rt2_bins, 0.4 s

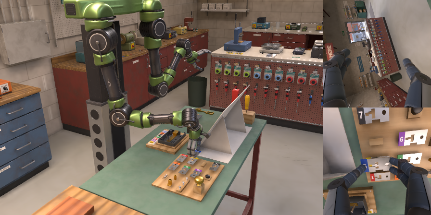R 464 -9 942, 1 0 -100, -1 -100 0, 54, tips 0 -35 145, 12 36 147, -12 36 147. L 234 659 1267, 48 82 -32, -35 -15 -92, 120, tips 0 69 145, 12 -68 147, -12 -68 147. Base. Camera 1015 -1283 1760, -47 80 -38, 87 50 -3

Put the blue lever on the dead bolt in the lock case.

0 68 166 137 126 127 126 177 128 128 128 128 128 128 128 128 128 128 128 128 128 128 128 12 128 128 128 128 128 128 128 128 128 128 128 128
